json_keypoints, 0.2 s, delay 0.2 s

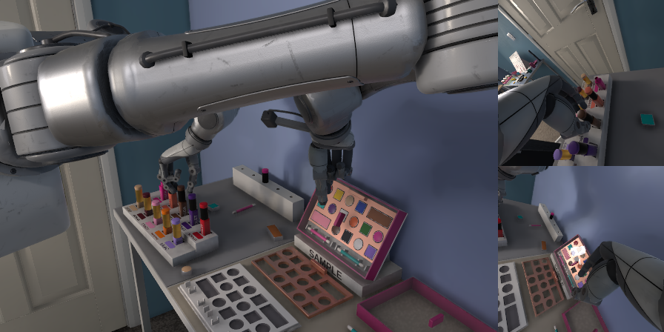R 524 -261 250, 0 0 -100, 92 39 0, 14, tips 15 30 134, 16 72 136, 7 47 80, -11 43 71. L 517 177 118, 0 0 -100, 48 -88 0, 25, tips 15 -30 134, 26 -72 136, 7 -71 135, -11 -44 71. Camera -79 -683 614, 64 66 -39, 71 -71 -3
{"right": {"points": [524.8, -260.5, 369.6, 508.9, -267.3, 249.7, 539.7, -254.1, 249.6], "thumb": [15.1, 29.5, 134.0], "index": [16.5, 71.9, 135.6], "middle": [7.0, 46.7, 80.1], "ring": [-10.7, 43.4, 71.0]}, "left": {"points": [516.7, 177.1, 238.4, 527.6, 157.1, 118.4, 506.2, 196.9, 118.3], "thumb": [15.2, -30.2, 134.2], "index": [25.7, -71.6, 135.7], "middle": [6.9, -71.5, 135.4], "ring": [-10.7, -43.6, 71.3]}}

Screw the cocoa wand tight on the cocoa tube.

{"right": {"points": [524.9, -259.5, 370.1, 509.0, -266.3, 250.2, 539.7, -253.2, 250.0], "thumb": [14.6, 29.2, 134.0], "index": [16.1, 71.3, 135.6], "middle": [6.9, 46.6, 79.7], "ring": [-10.7, 43.5, 70.7]}, "left": {"points": [518.0, 179.0, 237.5, 540.6, 175.0, 117.6, 495.9, 182.7, 117.5], "thumb": [15.5, -30.2, 134.2], "middle": [6.9, -71.6, 135.4], "ring": [-10.7, -43.7, 70.8]}}
